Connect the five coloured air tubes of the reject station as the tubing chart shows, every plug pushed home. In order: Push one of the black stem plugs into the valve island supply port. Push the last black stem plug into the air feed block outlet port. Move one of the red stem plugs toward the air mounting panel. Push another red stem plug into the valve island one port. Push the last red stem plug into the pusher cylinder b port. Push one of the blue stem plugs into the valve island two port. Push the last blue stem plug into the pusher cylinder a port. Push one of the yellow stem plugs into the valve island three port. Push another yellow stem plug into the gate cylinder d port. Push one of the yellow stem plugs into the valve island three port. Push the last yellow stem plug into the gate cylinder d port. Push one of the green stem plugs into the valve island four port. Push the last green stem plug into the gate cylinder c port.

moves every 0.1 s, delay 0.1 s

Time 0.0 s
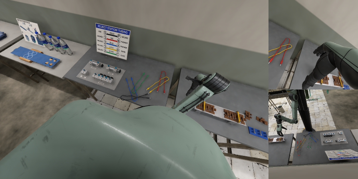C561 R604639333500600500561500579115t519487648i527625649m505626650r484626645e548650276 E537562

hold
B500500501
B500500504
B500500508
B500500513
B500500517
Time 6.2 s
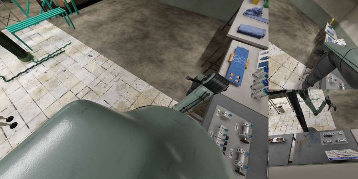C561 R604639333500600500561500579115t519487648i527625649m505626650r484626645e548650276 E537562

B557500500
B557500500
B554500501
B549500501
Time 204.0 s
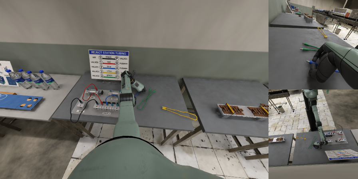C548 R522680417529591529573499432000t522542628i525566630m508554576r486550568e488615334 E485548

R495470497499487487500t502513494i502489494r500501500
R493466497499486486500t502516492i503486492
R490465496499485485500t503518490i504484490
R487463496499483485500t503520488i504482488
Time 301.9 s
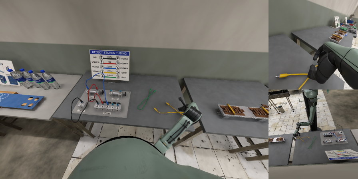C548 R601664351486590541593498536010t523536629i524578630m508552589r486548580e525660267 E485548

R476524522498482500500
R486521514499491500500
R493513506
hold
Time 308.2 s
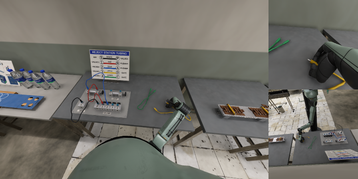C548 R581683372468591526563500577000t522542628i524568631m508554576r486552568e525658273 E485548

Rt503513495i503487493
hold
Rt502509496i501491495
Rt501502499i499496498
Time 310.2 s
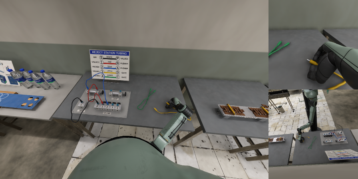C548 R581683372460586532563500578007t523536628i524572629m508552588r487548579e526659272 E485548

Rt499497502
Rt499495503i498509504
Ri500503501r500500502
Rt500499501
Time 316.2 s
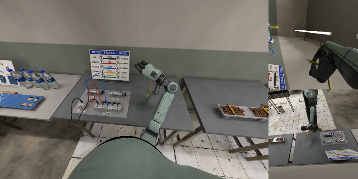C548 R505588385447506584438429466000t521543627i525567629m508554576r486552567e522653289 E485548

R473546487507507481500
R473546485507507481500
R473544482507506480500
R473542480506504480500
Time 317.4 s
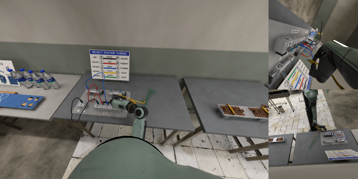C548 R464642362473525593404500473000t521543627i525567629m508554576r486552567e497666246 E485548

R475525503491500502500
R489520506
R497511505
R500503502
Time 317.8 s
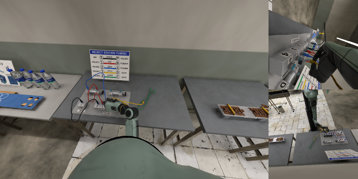C548 R452653362474537589404495474000t521543627i525567629m508554576r486552567e497666244 E485548

R500500500t504520490i504481489
Rt503516492i503485491m500501498r500501499
Rt503511495i502489494
Rt503509496i502491495
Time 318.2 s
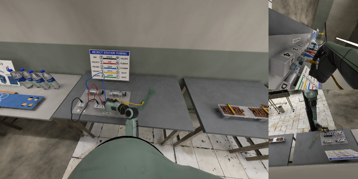C548 R452654363474537589404495474000t521543627i525567630m508554575r486552567e497666244 E485548

hold
Rt502510496m500499501r500500501
hold
hold
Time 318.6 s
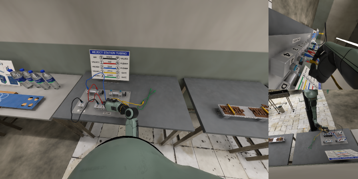C548 R452654363474537589404495474000t522542628i525568630m508555574r486553566e497666244 E485548

hold
hold
hold
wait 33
R499504507500501503500
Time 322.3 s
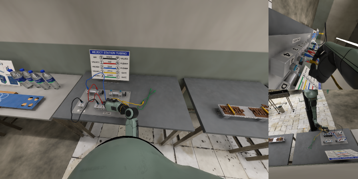C548 R452654363474537589404495474000t522542628i525568630m508554575r486553567e497666244 E485548

R498508512500502505500
R498509509500502505500
R499508504500502504500t502512494i502488494m500500501r500499500
R500505501t501510495i501491495
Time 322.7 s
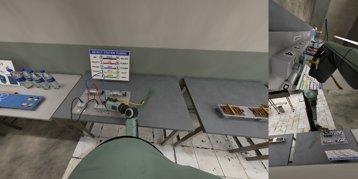C548 R451657366474535590404489476000t522542628i525568630m508554575r486553567e497666244 E485548

Rt502512494i501489494
Rt502510496i500491495
hold
hold
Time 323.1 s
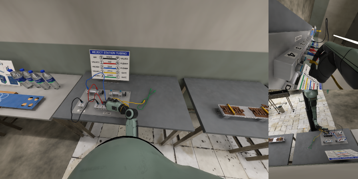C548 R451658367474535590404488477000t521542628i525567630m508554576r486552567e497666244 E485548

Rt502510495
R500500499
R499501499
R499502499
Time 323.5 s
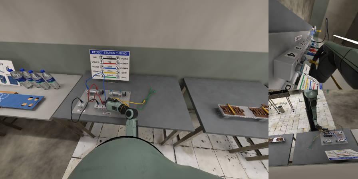C548 R451658367474535590404488477000t522542628i525568630m508554576r486552567e497666243 E485548

R500503499
R500503500
R500503500
R501502498497500500500
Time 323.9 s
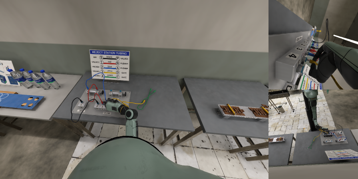C548 R451659367474535590404488477000t522542628i525567630m508554576r486552567e497666243 E485548

R502501496493500499500
R501501495491500498500
R501500496491501498500
R501501498494501499500
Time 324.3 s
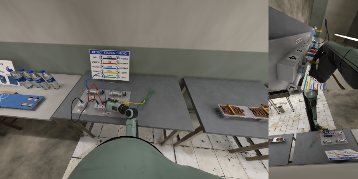C548 R452660365474543587403487478000t521542628i525568630m508554576r486552567e497666244 E485548

R500501499t502511495i502490495
Rt503514494i503488494
Rt503516492i503485492
Rt504518491i503483490
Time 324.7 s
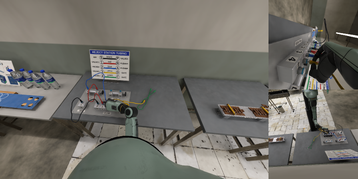C548 R452660365475547585403487479000t521542628i526568630m508554576r486552567e497666246 E485548

Rt504520489i502481488
Rt505523487i505479486
R500501499i505478486
R500503499
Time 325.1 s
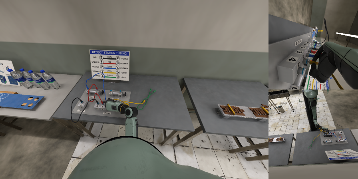C548 R452661364475547585403487479000t521543628i525567630m508554576r486552567e497666246 E485548

R500505499t505523487
R501508500
R501510500
R500512500
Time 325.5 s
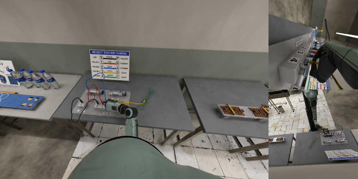C548 R452662364475547585403487479000t519543628i525567630m508554576r486552567e497666245 E485548

R500513500
R500511500
hold
R500509501
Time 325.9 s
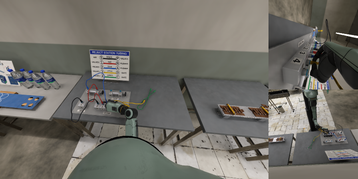C548 R452664365475547585403486479000t518544627i525567630m508554576r486552567e497666244 E485548

R500508501
R500504501
R500499501
R500496501
R500494501
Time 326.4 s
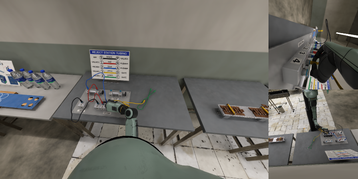C548 R452664364475548584403486479000t518544628i525567630m508554576r486552567e497666245 E485548

hold
hold
Rt506524486i505478486
R501499499t505521488i504482488m500500501r500500502
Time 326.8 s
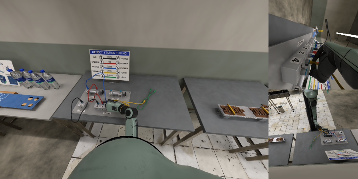C548 R452663364475547585403487479000t520543628i525567630m508554576r486552567e497666244 E485548

R501501499t504509495i502494495m500499506r500498506
Rt502496499i499507499m500500507r500497508
R500499498t502492500i498510500m500498510r500499507
R501497496498499500500t502492501i498511501m500499509r500499509
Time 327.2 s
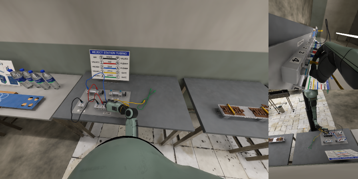C548 R452663364475547585403487479000t521542628i525569630m508553581r487550572e497666244 E485548

R501495494497499499500i499507501m500500506r500499509
R503492490495500498500t500499501i499502501r500499508
R504488485492500497500i500499500r500500504
R507485479488500497500r500500498
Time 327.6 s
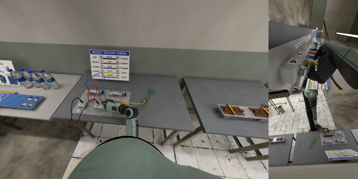C548 R453661361475551583403487479012t522534629i523579631m508553589r487548583e497666245 E485548

R508482474485500496500r500500496
R508480473484500495500
R507479475485500495500
R506481481487500496500
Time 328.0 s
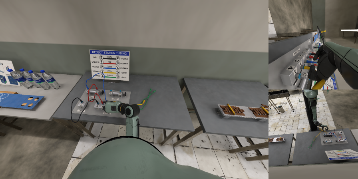C548 R456653350479567571402489482011t522535629i523578630m508553589r487548580e497666250 E485548

R505484488490500497500
R502491495494500498500
R500497499497500499500
hold
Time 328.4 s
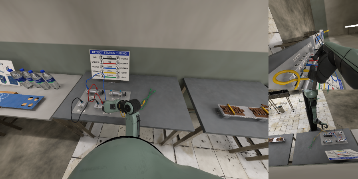C548 R458647343482577561402491484011t522535629i523578630m508553589r487548580e497665259 E485548

hold
hold
hold
hold
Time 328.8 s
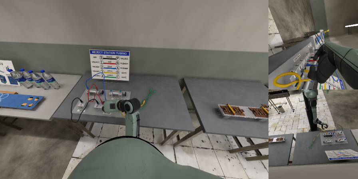C548 R458647343483578560402491484011t522535629i523578630m508553589r487548580e497665260 E485548

R501488505497504502500t500501499i500498500
R502474511494510504500t500500499i500499500
R503463516491515507500t501506498i501494498m500500498r500500498
R505457519488520509500t500501500i500499500m499500500r500501500
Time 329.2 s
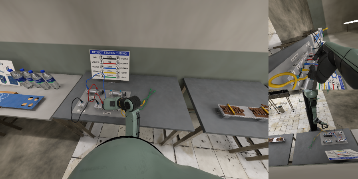C548 R459641346484580558401487491010t522536629i523577631m508553589r487548580e497664267 E485548

R510462522487523509500t500501500i500498500
R515472524488525508500t500507497i501493497m500500498r500500498
R520480525489526508500t500499500i500500501m500500501r500499500
R522484525490527508500t500501500i500499500m500500501
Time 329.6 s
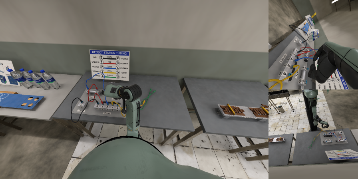C548 R463626355491588546407476528005t522539628i524573629m508553589r487549579e498658287 E485548

R524488526491528509500t500496502i499504502r500500502
R525490526492528509500
R527492524493527509500t500499501
R529494523493527509500
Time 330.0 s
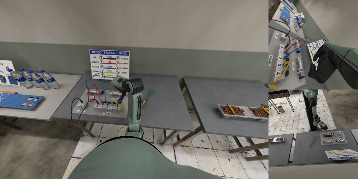C548 R474620366495594534431472567006t522538628i524574630m508553589r487548580e500653296 E485548

R529497522493528509500
R527499519494528509500
R526502517494528509500
R525505515494527510500
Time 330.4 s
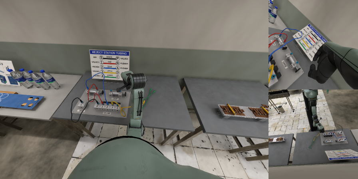C548 R487618375493596526470473592006t522538629i524574631m508553589r487548580e502650301 E485548

R523508512494527510500
R522511510495528510500
R521515508495528509500
R520518506495528509500
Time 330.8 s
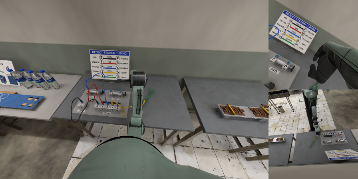C548 R497621380486597521515481597006t522538629i524574631m508553589r487548580e502649302 E485548

R519521504495528509500
R518524501495528508500
R517527497496529506500
R516529495497529505500
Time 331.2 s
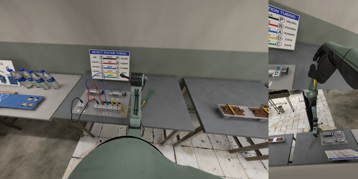C548 R506629382480596521556494582006t522538629i524574631m508553589r487548580e501651299 E485548

R515531493497529505500
R515531490498529504500
R515532488499530502500
R515532486500530500500
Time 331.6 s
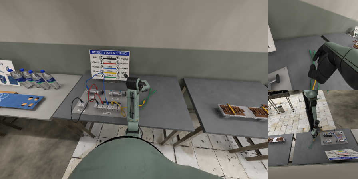C548 R513642380482595526587503549006t522538629i524574631m508553589r487548580e498655292 E485548

R513533484501529499500
R511534482502530498500
R506539479504529498500
R502542478505527498500
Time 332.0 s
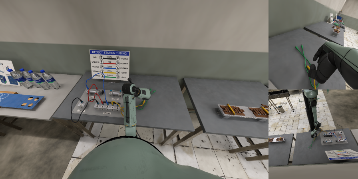C548 R520656374496594534600503505006t522538629i524574631m508553589r487548580e495659283 E485548

R499535481504521498500
R499524486503515498500
R500512493
R500505498
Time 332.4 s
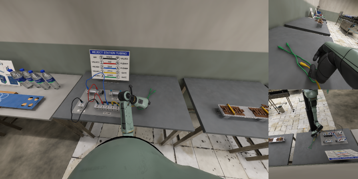C548 R521670366511591540596501472006t522538629i524574631m508553589r487548580e493662273 E485548

R500501500499500500500
hold
R500500502
R503502509500501500500
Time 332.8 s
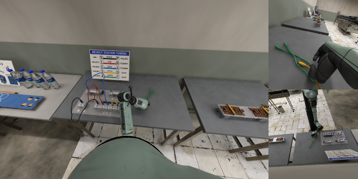C548 R521672365512591540596500471006t522538629i524574631m508553589r487548580e493663273 E485548

R506504517499501500500
R507507521498501500500
R507510521498501501500
R506514515498502501500
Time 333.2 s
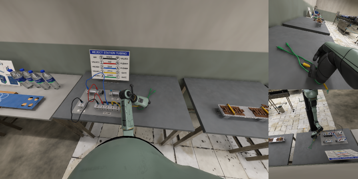C548 R523674372512592538595500469006t522538629i524574631m508553589r487548580e493661279 E485548

R504517510
R501515505499500500500
R500510501
R500505500
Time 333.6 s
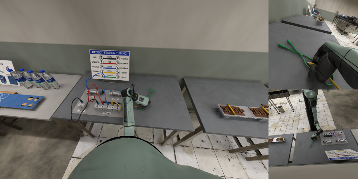C548 R525681376512593535595500468006t522538629i524574631m508553589r487548580e494659282 E485548

hold
hold
Rt500504500i501497500
Rt500505500i501495500
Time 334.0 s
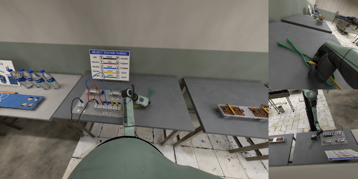C548 R525682377512593535595500468006t523538629i524574631m508553589r487548580e494660282 E485548

hold
Rt500503500i500495500
R500500500t499502500i500495500
Rt500498500i500499500
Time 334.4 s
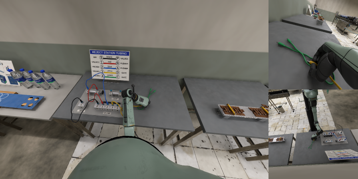C548 R525682377512593535595500468000t523543629i525570631m508553589r487548580e494660282 E485548

Rt501509496i502490495m500500498r500500498
Rt502518490i504482489m500500496r500500496
Rt503525485i505477484
Rm500500496r500500496
